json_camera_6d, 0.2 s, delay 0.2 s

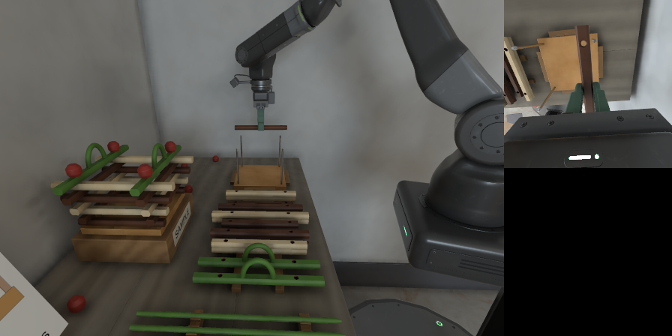R 31 -144 877, 1 92 40, 4 -40 92, 17. Base. Camera 397, -1 -92 -40
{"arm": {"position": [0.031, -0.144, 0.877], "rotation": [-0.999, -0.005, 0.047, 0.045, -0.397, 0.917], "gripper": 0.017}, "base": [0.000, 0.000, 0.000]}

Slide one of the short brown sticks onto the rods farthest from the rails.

{"arm": {"position": [0.031, -0.136, 0.899], "rotation": [-0.999, -0.007, 0.047, 0.046, -0.403, 0.914], "gripper": 0.009}, "base": [0.000, 0.000, 0.000]}
